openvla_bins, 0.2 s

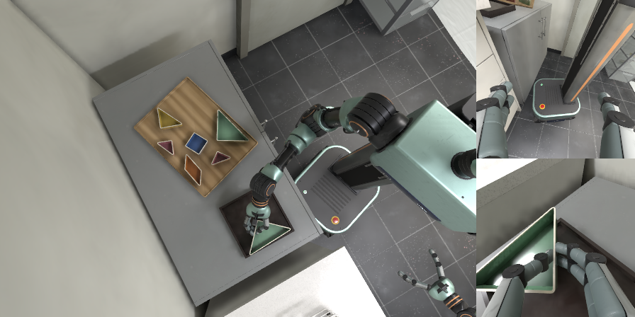R 66 284 1287, -9 82 57, -98 -19 11, 0, tips 0 -8 145, 12 6 146, -12 7 146. L 705 416 1293, -45 -62 64, 79 -61 -3, 126, tips 0 75 145, 12 -74 147, -12 -74 147. Base. Camera 1393, 0 -17 -99

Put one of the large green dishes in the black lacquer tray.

128 129 139 127 136 133 0 128 128 128 128 128 128 128 128 128 128 128 128 128 128 128 255 128 128 128 128 128 128 128 128 128 128 128 128
